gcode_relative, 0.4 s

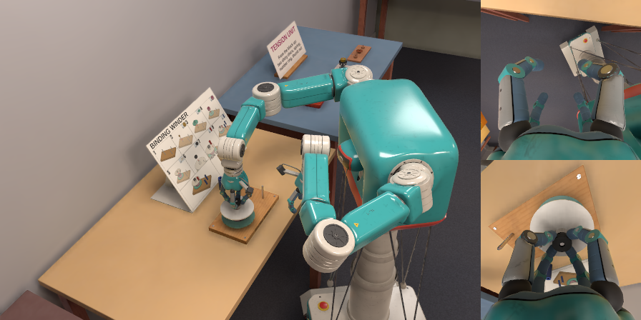R 494 3 99, 0 0 -100, 96 -27 0, 23, tips 0 -18 123, 21 0 123, 0 19 122, -16 0 123. L 292 170 209, 8 -3 -100, 30 -95 5, 69, tips 0 41 123, 41 0 123, 0 -41 123, -41 0 123. Base. Camera 481 1189 1216, -1 -78 -62, -100 7 -7

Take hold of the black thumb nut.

T1 G91 G1 X0.5 Y0.2 Z0.6 A-0.1 B0.3 C-45.9 S8.1
T1 M100 (thumb) 0.0 2.0 -0.5
T1 M100 (index) -1.4 0.0 -0.3
T1 M100 (middle) 0.0 -2.5 -0.2
T1 M100 (ring) 2.2 0.0 -0.6
T2 G91 G1 X0.0 Y0.0 Z0.0 A0.0 B0.0 C0.0 S70.0
